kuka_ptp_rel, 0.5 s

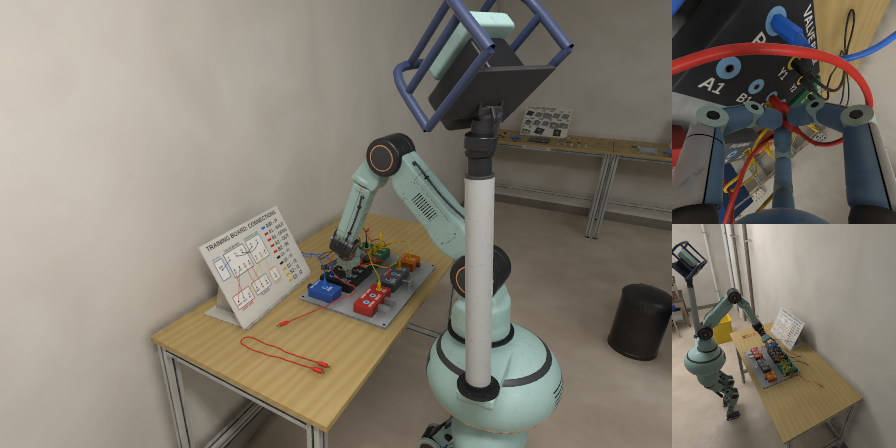R joints 6 34 119 -101 41 151, 483 -218 919, 31 -68 -66, 30 -59 75, 8, tips 0 -11 132, 12 5 133, -12 6 133. Torso joints 290. Base. Camera -208 976 1661, 49 -78 -39, -85 -53 0

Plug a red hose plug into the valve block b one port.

PTP_REL {A1 -0.27, A2 1.57, A3 0.34, A4 -3.31, A5 1.81, A6 4.05}
GRIP(6.2)
